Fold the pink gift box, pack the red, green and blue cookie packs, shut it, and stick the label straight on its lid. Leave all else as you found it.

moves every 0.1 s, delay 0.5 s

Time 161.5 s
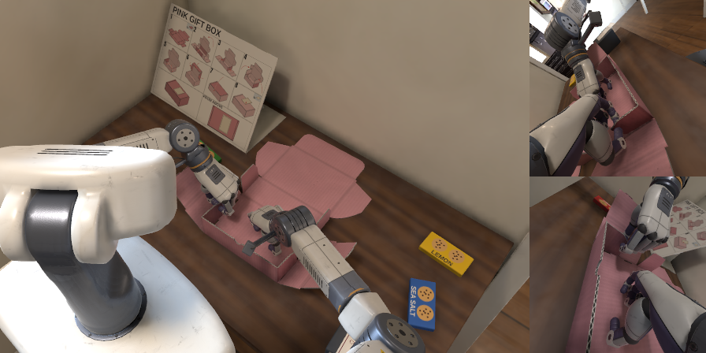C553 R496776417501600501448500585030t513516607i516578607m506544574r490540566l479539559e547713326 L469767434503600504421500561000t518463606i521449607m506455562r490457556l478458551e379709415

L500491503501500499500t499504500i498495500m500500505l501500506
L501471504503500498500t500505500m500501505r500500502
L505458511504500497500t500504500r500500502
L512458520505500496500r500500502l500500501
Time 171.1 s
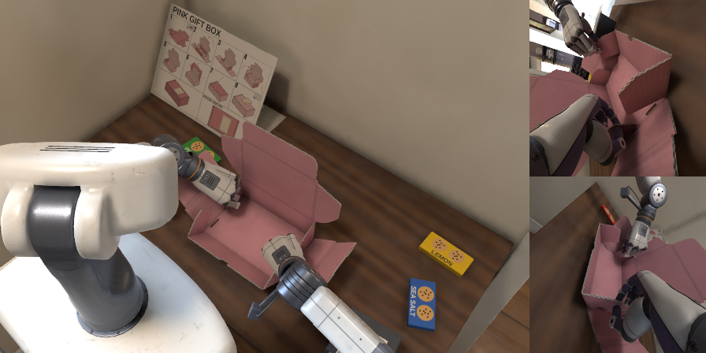C553 R507760391523593530445487583000t517536607i519553608m506543574r491540566l479539560e563714295 L474766441529588537421500561000t518462606i519448608m507455563r490457556l478458551e370709408

R504502507492500506500t501509496m500500497r500500497
R507504511489500508500m500500497l501501498
R510507515488500509500m500500497r500500497l500500498
R511509516488500509500m500500497l500500498e506482522
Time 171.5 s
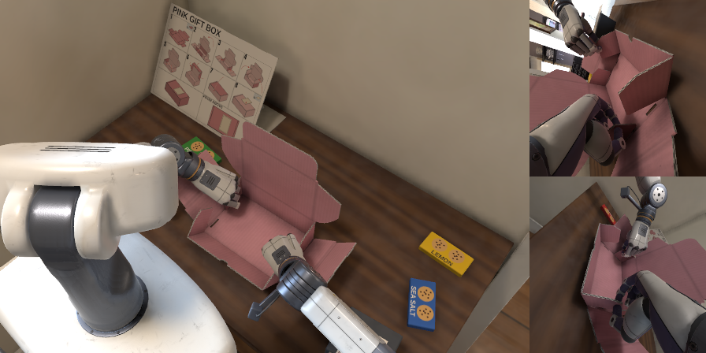C553 R507760391523593530445487583000t518537606i522551607m506544572r490540564l479539558e563714295 L474766442529588537421500561000t518462606i519448608m507455563r490457556l478458551e370709408

R511511516489500509500
R509512515491500507500t503509496m500500497r499501498l500501498
R508514513493501506500
R506514510495501504500
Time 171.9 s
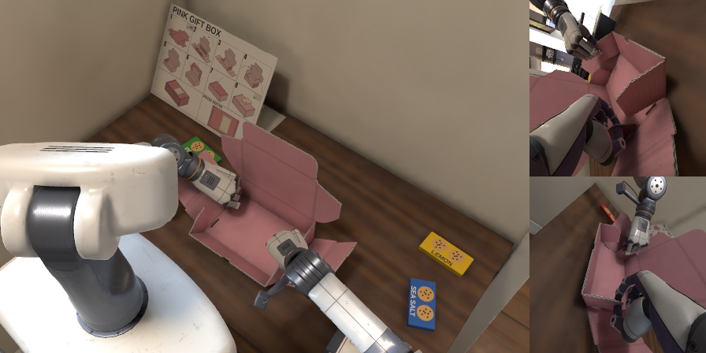C553 R509761393515597520446491584000t517537606i521551608m506544568r491540561l479539555e565711298 L474766442529588537421500561000t518462606i519448608m507455563r490457556l478458551e370709408

R505514508496500503500i500491494m500501499r500501499l500501499
R503510505497500502500
R501506502499500501500
Ri502491494r500502499l500501500
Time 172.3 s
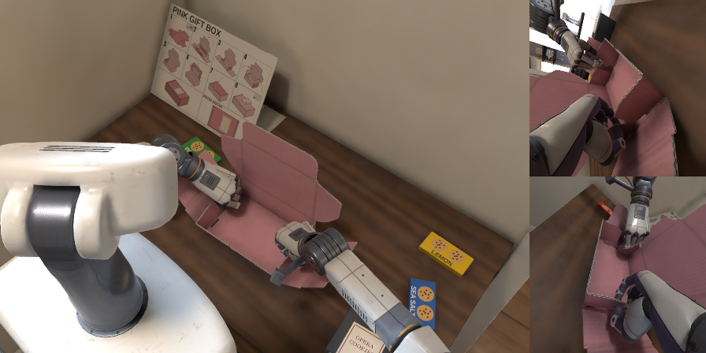C553 R512765399505600506446497584000t516537606i521551608m506544564r490541558l479540552e566705306 L474766442529588537421500561000t518462606i519448608m507455563r490457556l478458551e370709408

Li502510493
hold
Lt502494497i502508494
Lt501498499i501503498
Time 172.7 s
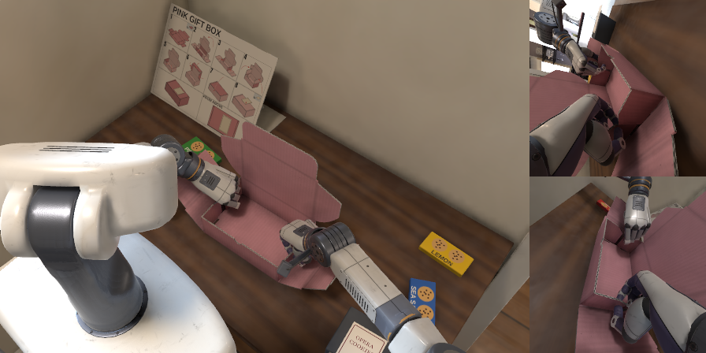C553 R513768401501600502446499584000t515537606i519551608m506544563r490542556l478541551e565705310 L474766442529588537421500561000t518462606i519448608m507455563r490457556l478458551e370709408

Lt500501500i500499500
Lt500503500i500497500
Lt500505500i499495500
Lt500511501i498486500m500501504r500501502l500500502
Rt505510496 Lt500508502i499489500m500502507r500502506l501502505
Lt500503500i499493500m500502508r500501504l500502503
L500499501499499500500t499503500i499495500m499500506l501502505
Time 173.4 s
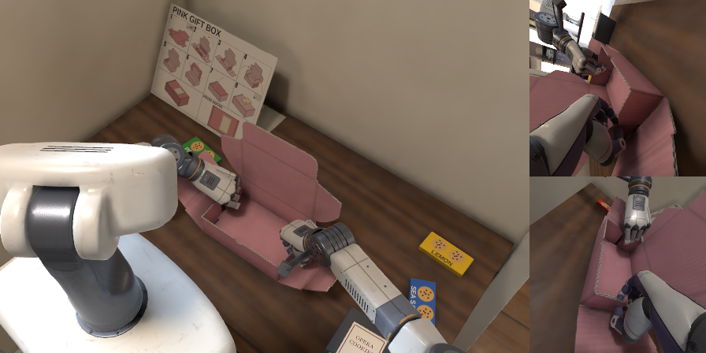C553 R513768401501600502446499584000t515537606i519551608m506545563r490543556l478542551e565705310 L474766441529588537421500561000t517463606i519448608m507455563r490457556l478458551e370709408

L499488500493498500500t497510500i498487500m499500504r500502504
L497475499487497500500t498510500l501501504
L494465500482496500500t499508500l500500502
L491464500480495501500t501503500m500500501r500500502l500500501
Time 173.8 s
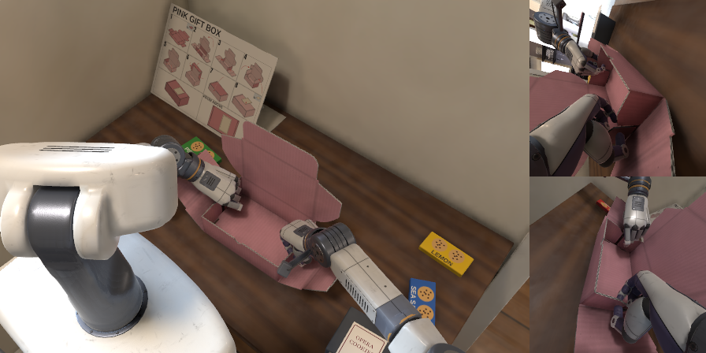C553 R513768401501600502446499584000t516537606i519551608m506545563r490543556l478542551e565705310 L474767441529588537421500561011t517472607i518436608m507456567r490458558l478459553e370709408

L487466501479495501500
L482469503480496501500r500499501
L477472505480496500500r500499501
L475475506480495500500
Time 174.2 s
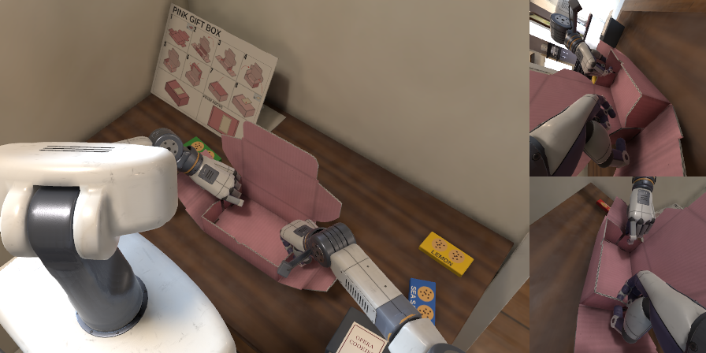C553 R513768401501600502446499584000t516537606i519551608m506545563r490543556l478542551e565705310 L473761441528592528419507559027t515482607i516423608m506457573r490461564l479461559e370707409

L474476507480495500500
L474478507480495500500
L482485505486497500500
Rt506510496
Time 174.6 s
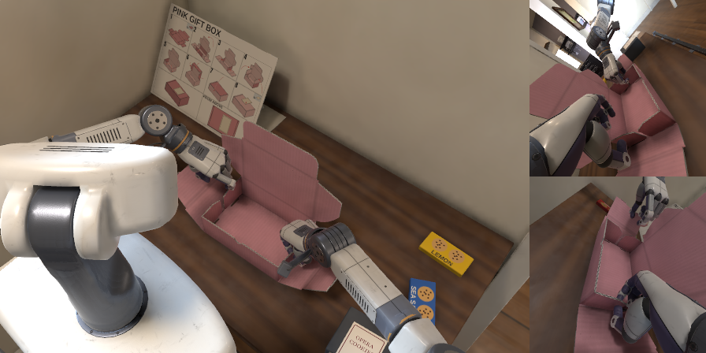C553 R513768401501600502446498584000t516537606i519551608m506545563r490543556l478542551e565705310 L469749440527596508416519551029t516483607i516422608m506457574r490460565l478461559e367701412

L499500501
hold
hold
hold
